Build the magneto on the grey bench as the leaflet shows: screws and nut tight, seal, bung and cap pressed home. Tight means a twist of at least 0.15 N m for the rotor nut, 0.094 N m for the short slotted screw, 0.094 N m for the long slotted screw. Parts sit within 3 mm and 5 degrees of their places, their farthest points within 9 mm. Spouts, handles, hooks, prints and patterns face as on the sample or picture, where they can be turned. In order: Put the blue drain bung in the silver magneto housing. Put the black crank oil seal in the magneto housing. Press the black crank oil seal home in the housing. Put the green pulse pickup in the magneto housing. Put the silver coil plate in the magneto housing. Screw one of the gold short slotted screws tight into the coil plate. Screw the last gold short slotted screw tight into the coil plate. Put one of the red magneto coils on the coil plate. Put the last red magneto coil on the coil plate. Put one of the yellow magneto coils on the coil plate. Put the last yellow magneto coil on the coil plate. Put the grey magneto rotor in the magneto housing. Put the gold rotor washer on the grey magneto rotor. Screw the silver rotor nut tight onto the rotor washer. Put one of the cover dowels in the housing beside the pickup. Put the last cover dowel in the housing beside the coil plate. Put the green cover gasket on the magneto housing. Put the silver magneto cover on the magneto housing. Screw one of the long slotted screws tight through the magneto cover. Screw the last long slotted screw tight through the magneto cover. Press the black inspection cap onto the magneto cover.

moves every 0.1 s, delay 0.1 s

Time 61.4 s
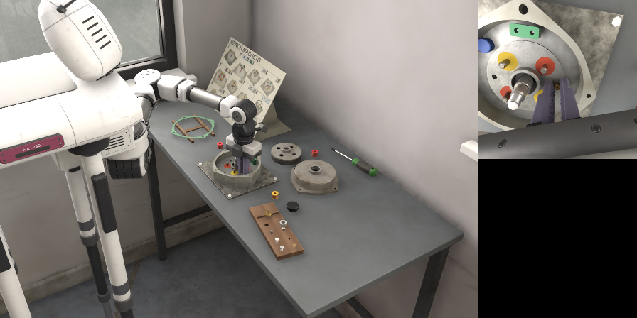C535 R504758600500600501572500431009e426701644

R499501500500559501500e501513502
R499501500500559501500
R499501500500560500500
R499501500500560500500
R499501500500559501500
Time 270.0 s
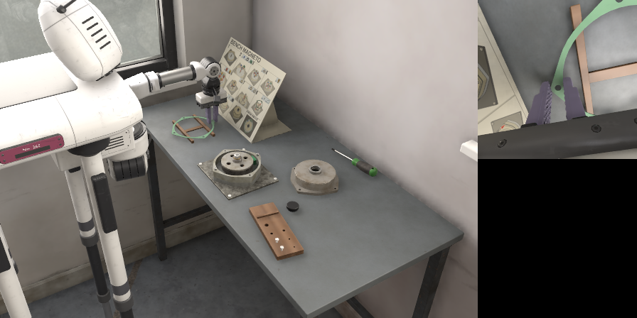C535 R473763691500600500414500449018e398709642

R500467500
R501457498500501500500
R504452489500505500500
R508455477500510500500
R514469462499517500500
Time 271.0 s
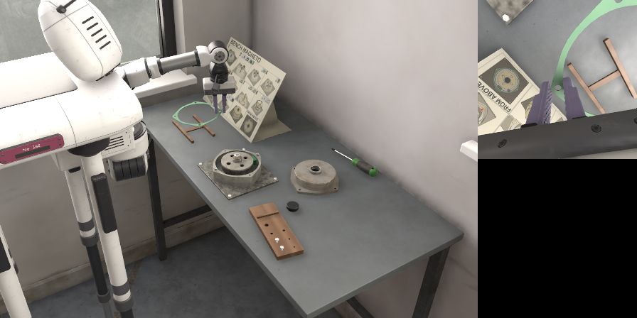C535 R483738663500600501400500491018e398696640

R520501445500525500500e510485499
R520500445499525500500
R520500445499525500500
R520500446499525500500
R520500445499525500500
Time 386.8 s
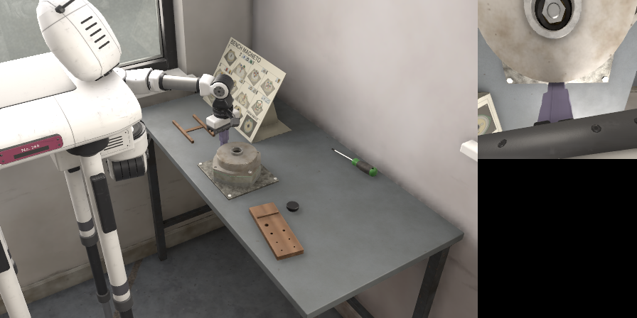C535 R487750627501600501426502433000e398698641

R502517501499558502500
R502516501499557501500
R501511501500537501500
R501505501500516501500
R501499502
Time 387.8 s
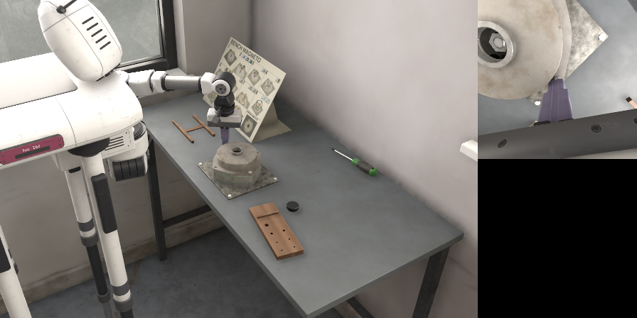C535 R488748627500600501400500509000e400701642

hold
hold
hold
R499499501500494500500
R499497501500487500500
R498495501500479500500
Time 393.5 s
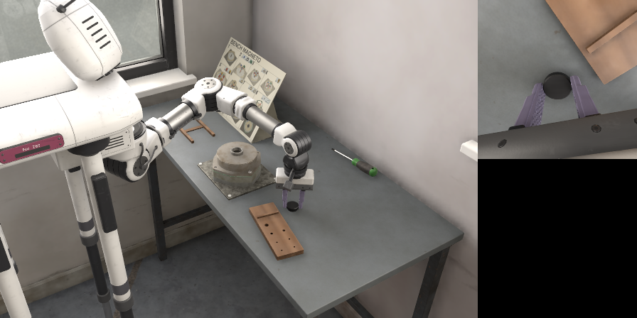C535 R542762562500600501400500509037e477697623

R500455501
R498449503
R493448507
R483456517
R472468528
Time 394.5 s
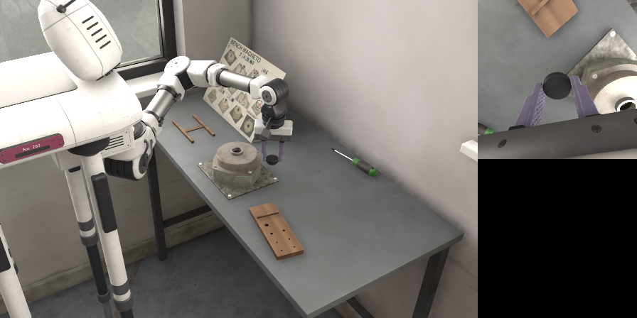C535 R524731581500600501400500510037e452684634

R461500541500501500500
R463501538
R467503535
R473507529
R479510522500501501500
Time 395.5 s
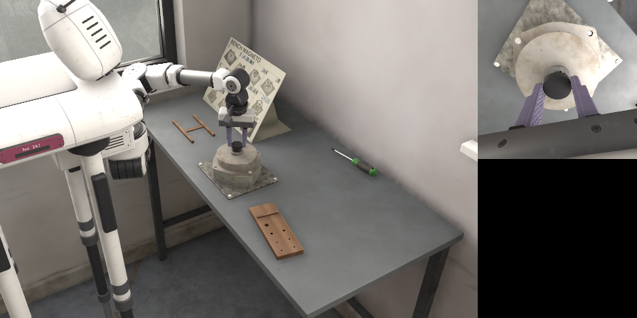C535 R498737609500600501401500511037e417694643

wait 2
R500501500
R499502500
R499506500
R500508500
R500508501
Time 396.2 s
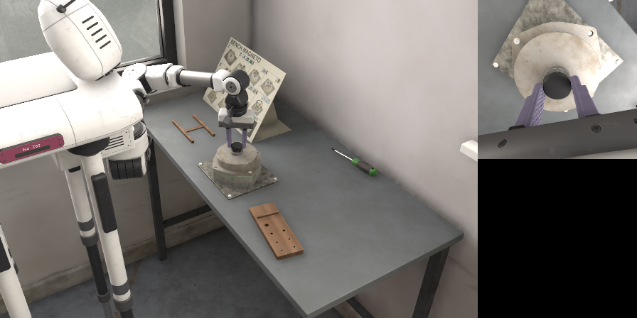C535 R498738609500600501401500511037e417695643

R500506500
hold
hold
hold
R500503500
R500505500
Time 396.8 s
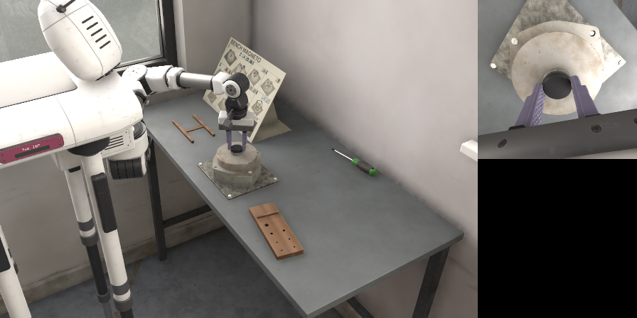C535 R498740609500600501401500511037e417696643

R500507500
R500508500
R500508500
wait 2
R500506500
R500503500
R500501500
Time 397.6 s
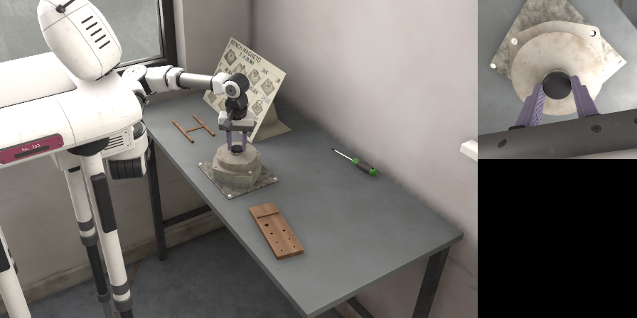C535 R498740609500600501401500511037e417696643

R500499500
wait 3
R500500500499500500510
R500500500500500500507
hold
R500500500500500500500
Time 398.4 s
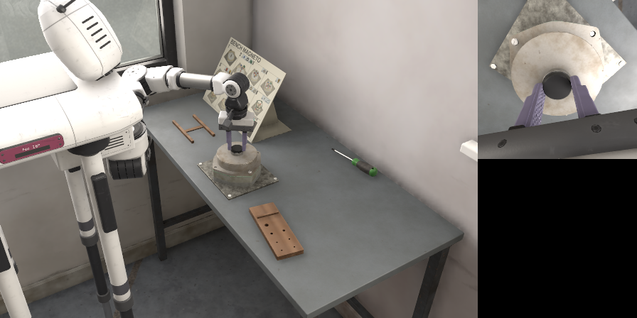C535 R498740609500600500401500511038e417696643

hold
hold
hold
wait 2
R500493500
R499485499500500500506
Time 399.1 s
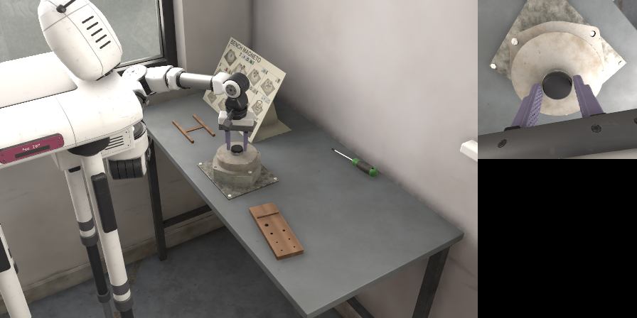C535 R498740609500600500401500511044e417696643

R494473496
R489464492
R485460489
R483463488
R486473490
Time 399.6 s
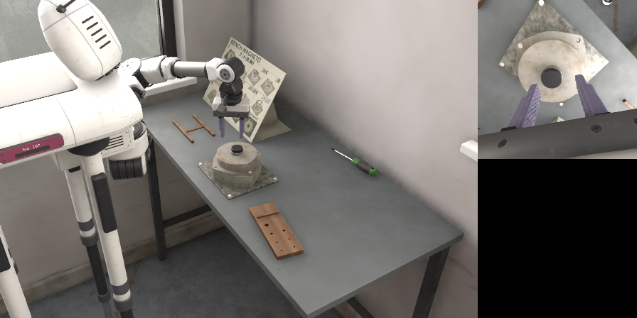C535 R493724605500600500401500511050e415689641

R491483494
R496492497
hold
hold
hold
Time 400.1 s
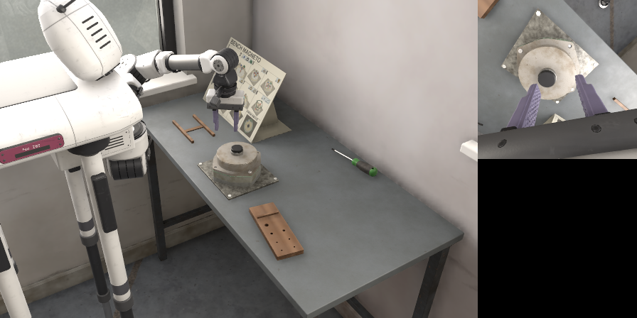C535 R490718603500600500401500511050e412685640

hold
hold
hold
hold
hold
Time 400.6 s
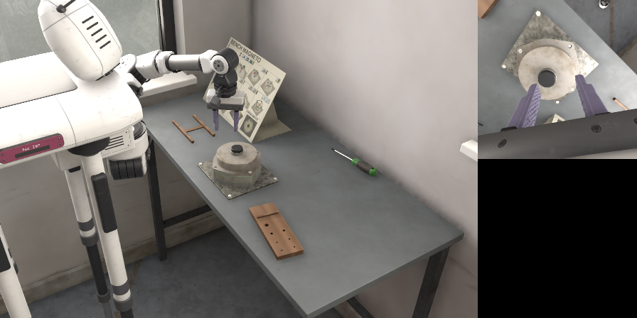C535 R490718603500600500401500511050e412685640

hold
hold
hold
hold
hold
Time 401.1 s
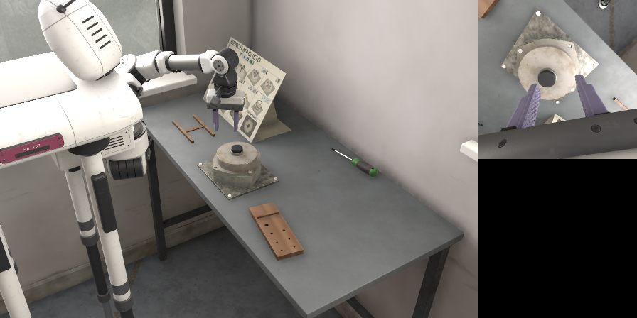C535 R490718603500600500401500511050e412685640

done
